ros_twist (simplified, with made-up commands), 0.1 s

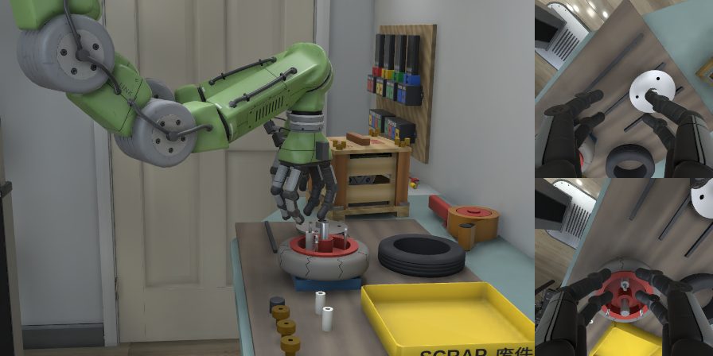R 467 42 122, -1 0 -100, 85 52 -1, 33, tips 19 -25 147, 18 24 147, -18 24 146, -18 -25 146. L 487 228 118, 0 1 -100, 72 70 0, 58, tips 18 37 147, 18 -37 147, -18 -36 146, -18 36 147. Base. Camera 275 -1089 442, 11 97 -22, 99 -11 1

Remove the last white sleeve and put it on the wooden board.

right_twist: {linear: {x: 0.010, y: 0.007, z: -0.015}, angular: {x: 0.00, y: 0.00, z: 0.00}}
right_gripper: {position: 0.033}
right_thumb: {thumb_x: 0.000, thumb_y: 0.000, thumb_z: 0.000}
right_index: {index_x: 0.000, index_y: 0.000, index_z: 0.000}
right_middle: {middle_x: 0.000, middle_y: 0.000, middle_z: 0.000}
right_ring: {ring_x: 0.000, ring_y: 0.000, ring_z: 0.000}
left_twist: {linear: {x: 0.000, y: 0.000, z: 0.000}, angular: {x: 0.00, y: 0.00, z: 0.00}}
left_gripper: {position: 0.057}
left_thumb: {thumb_x: 0.000, thumb_y: 0.000, thumb_z: 0.000}
left_index: {index_x: 0.000, index_y: 0.000, index_z: 0.000}
left_middle: {middle_x: 0.000, middle_y: 0.000, middle_z: 0.000}
left_ring: {ring_x: 0.000, ring_y: 0.000, ring_z: 0.000}
cmd_vel: {linear: {x: 0.000, y: 0.000}, angular: {z: 0.00}}
